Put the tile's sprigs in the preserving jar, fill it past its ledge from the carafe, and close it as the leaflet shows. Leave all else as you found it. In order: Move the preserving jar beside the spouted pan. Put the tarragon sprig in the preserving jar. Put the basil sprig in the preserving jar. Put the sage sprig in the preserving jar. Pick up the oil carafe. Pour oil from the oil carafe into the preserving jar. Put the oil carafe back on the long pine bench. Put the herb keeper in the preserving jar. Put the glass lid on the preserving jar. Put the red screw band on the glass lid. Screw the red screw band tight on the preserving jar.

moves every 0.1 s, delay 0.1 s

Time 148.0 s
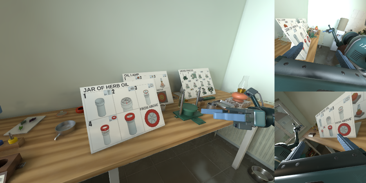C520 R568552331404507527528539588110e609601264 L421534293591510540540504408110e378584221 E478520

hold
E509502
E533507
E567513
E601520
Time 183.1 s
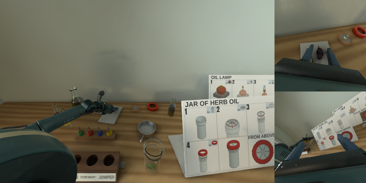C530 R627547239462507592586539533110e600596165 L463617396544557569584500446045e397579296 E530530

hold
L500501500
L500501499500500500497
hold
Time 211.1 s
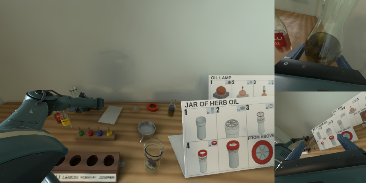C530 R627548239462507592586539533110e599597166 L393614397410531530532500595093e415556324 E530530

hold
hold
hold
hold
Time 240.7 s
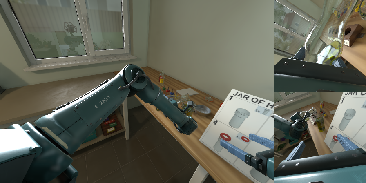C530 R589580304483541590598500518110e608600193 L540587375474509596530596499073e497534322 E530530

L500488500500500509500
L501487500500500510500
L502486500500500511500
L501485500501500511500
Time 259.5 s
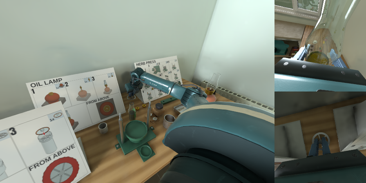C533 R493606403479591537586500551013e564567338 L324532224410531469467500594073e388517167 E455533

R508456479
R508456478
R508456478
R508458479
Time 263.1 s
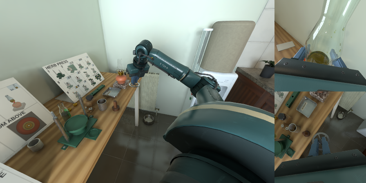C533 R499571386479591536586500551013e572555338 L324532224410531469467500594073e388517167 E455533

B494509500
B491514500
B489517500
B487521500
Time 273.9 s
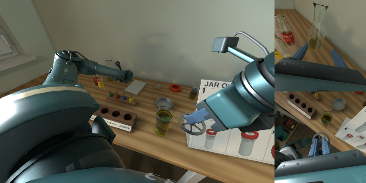C538 R536551288479591537587500549013e605538235 L465598426458542580589503545075e436541343 E548538

L512489490492517497460
L512488490492517497460
L513488489492518497461
L513488489492518497500
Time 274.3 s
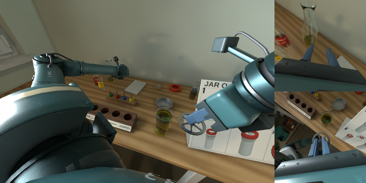C538 R536551288479591537587500549013e605538235 L470592422480553583598503522039e424541336 E548538

L514488488492517497500
L517489483492517498500
L521489476493517500500
L526490467493518501500
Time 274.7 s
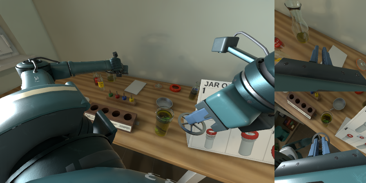C538 R536552288479591537587500549013e605538235 L475588416500561579600501499013e415544329 E548538

L530491460493518503500
L531491457493517504500
L531491457493517504500e499503498
L532491457492517503500e501503501
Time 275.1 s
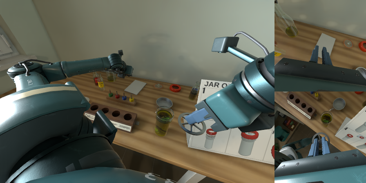C538 R536552288479591537587500549013e605538235 L489583398518570569595504471013e412545326 E548538

L533491456492518503500
L532492456492518504500
L531492456493517504500
L532491455493517504500
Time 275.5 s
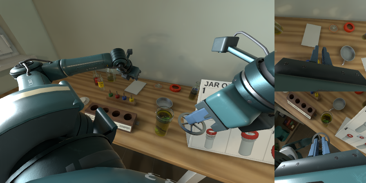C538 R536551288479591537587500549013e605538235 L500580382530577557586504449013e413545327 E548538

L532490454493518504500
L531490455493517504500
L530491456492517504500
L526493458493517504500
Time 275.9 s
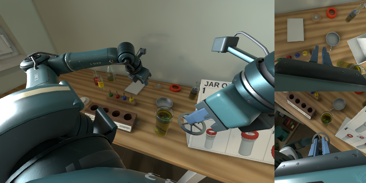C538 R536551288479591537587500549013e605538235 L515575360538584539568503427013e419540333 E548538

L521495461494518504500
L514498464496518505500
L509501466497518507500
L505502469497517507500e512490506
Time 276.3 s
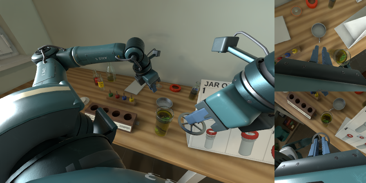C538 R536551288479591537587500549013e605538235 L523574344539589522547502412013e427536338 E548538

L504502469497518507500e511490506
L504502470497518507500e514491507
L504503469497518507500e517490507
L504503470498517506500
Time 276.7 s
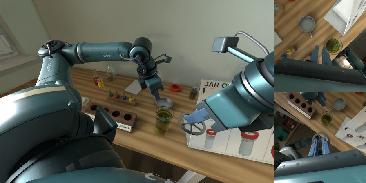C538 R536552288479591537587500549013e605538235 L524575331533594509522502402013e432533341 E548538

L504502473498516506500
L503501479498512505500
L502501486498508503500
hold
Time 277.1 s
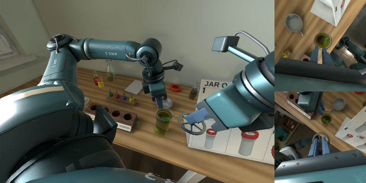C538 R536551288479591537587500549013e604538235 L526575321527596501502501400013e439528343 E548538

L500500498
L500500500500500500500
hold
hold
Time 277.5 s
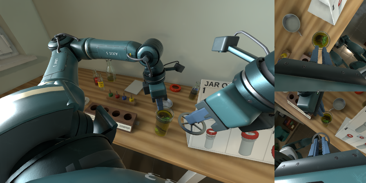C538 R536551288479591537587500549013e605538235 L526575320526597500500500400013e441528344 E548538

hold
L502501500500500500487
L504503499
L507506499
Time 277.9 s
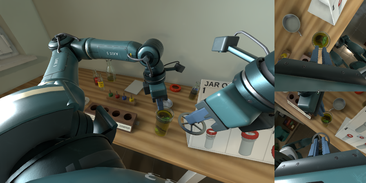C538 R536551288479591537587500549013e605538235 L526576320526597500500500400013e441528344 E548538

L510508498
L512509498
L512510498
L511510498
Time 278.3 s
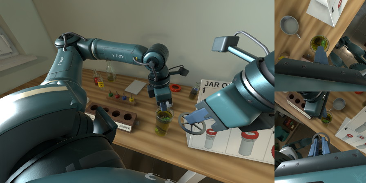C538 R536551288479591537587500549013e605538235 L530579319526597500500500400000e445527345 E548538

L508510498
L505510499
L503511500
L501510501
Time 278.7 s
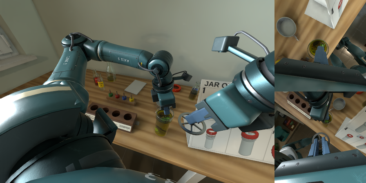C538 R536551288479591537587500549013e605538235 L533583318526597500500500400000e450527346 E548538

L500509501
L500507502
L499506503
L498504504
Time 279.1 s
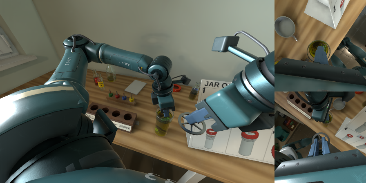C538 R536551288479591537587500549013e605538235 L534587319526597500500500400000e450529347 E548538

L498504504
L499504503
L499504503
L499503502
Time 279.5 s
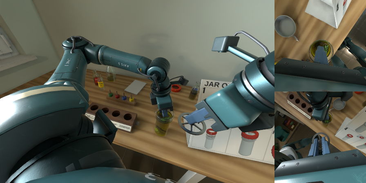C538 R536551288479591537587500549013e605538235 L533589320526597500500500400000e449530347 E548538

L498502501
L498497500
L498492500e498493498
L495486500e495493497
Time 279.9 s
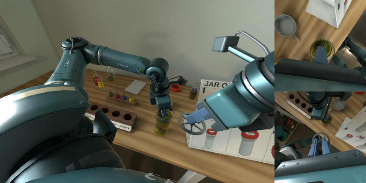C538 R536551288479591537587500549013e605538235 L532589321526597500500500400000e448530346 E548538

L492482499
L488479498
L487479498
L489483498
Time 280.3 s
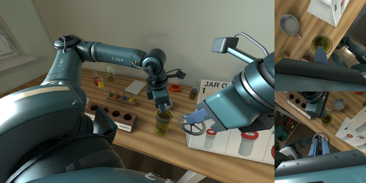C538 R536552288479591537587500549013e605538235 L529581320526596500500500400000e444529345 E548538

L492488499
L496495499
hold
hold
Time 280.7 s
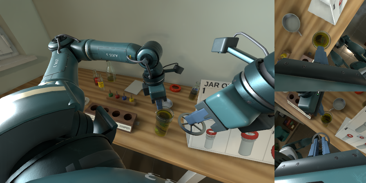C538 R536552288479591537587500549013e605538235 L526577320526597500500500400000e440529344 E548538

hold
hold
hold
hold
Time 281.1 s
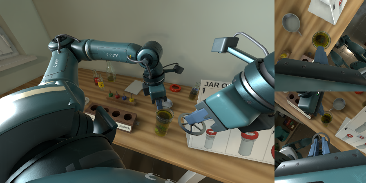C538 R536552288479591537587500549013e605538235 L526577320526597500500500400000e440528344 E548538

hold
hold
hold
hold
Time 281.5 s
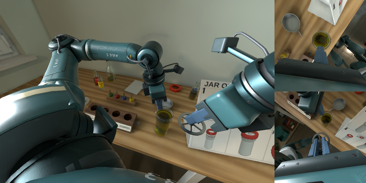C538 R536552288479591537587500549013e605538235 L526577320526597500500500400000e440528344 E548538

hold
R500504504500501500500 L501496507500498499500
R499509510500502500500 L503491515500495497500
R497517520500504500500 L506484527501491494500
